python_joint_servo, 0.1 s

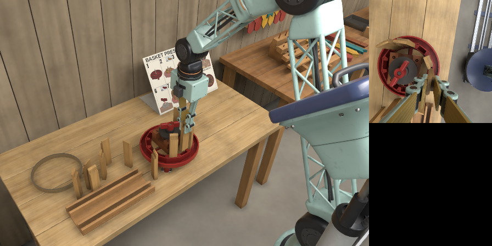R joints 2 21 116 0 43 88, 658 -19 229, 0 0 -100, -100 0 0, 15. Torso joints 23. Base. Camera -66 687 1096, 55 -53 -64, -66 -75 6
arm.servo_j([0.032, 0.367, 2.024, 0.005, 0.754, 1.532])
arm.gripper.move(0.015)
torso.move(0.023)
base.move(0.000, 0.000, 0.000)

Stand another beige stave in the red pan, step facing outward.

arm.servo_j([0.032, 0.376, 2.038, 0.004, 0.726, 1.533])
arm.gripper.move(0.000)
